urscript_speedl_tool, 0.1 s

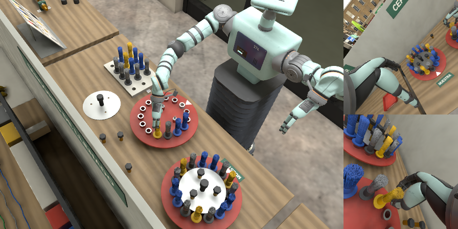R -20 1118 775, 0 100 0, -19 0 -98, 29, tips 12 19 105, 20 60 105, 5 60 105. L 472 832 590, 0 100 0, 78 0 63, 81, tips 13 10 103, 18 -89 104, 3 -90 105. Base. Camera 1291, 4 80 59, 100 -4 0

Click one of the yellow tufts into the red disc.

speedl(in_tool([-0.051, -0.105, -0.078, 0.00, 0.00, -0.04]), a=5) # right
rq_move(142) # right
set_thumb([0.000, 0.000, 0.000]) # right
set_index([0.000, 0.000, 0.000]) # right
set_middle([0.000, 0.000, 0.000]) # right
speedl(in_tool([0.000, 0.000, 0.000, 0.00, 0.00, 0.00]), a=5) # left
rq_move(0) # left
set_thumb([0.000, 0.000, 0.000]) # left
set_index([0.000, 0.000, 0.000]) # left
set_middle([0.000, 0.000, 0.000]) # left
set_base([0.000, 0.000, 0.00])
